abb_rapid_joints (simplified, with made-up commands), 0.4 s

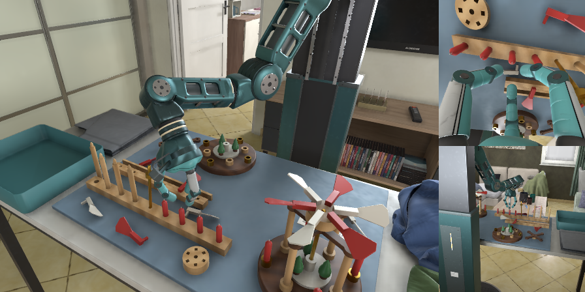R joints 31 25 74 41 -104 89, 483 -160 114, -1 2 -100, -36 -93 -1, 32, tips 0 -25 153, 21 12 152, -21 12 153. Torso joints 777. Base. Camera 892 179 566, -74 -43 -52, -51 86 1
MoveAbsJ [31.2,25.5,73.5,41.3,-103.9,88.6], v10, fine, tool0;
g_MoveTo 32.1;
Set_thumb [0.0,-24.6,152.7];
Set_index [20.8,12.0,152.4];
Set_middle [-21.2,12.2,152.6];
Set_torso [776.8];
Set_base [0.0,0.0,0.0];

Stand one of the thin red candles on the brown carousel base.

MoveAbsJ [29.5,27.2,69.6,40.2,-101.4,87.1], v40, fine, tool0;
g_MoveTo 32.3;
Set_thumb [0.0,-24.8,152.8];
Set_index [21.2,12.1,152.5];
Set_middle [-21.5,12.3,152.7];
Set_base [0.1,0.0,0.0];
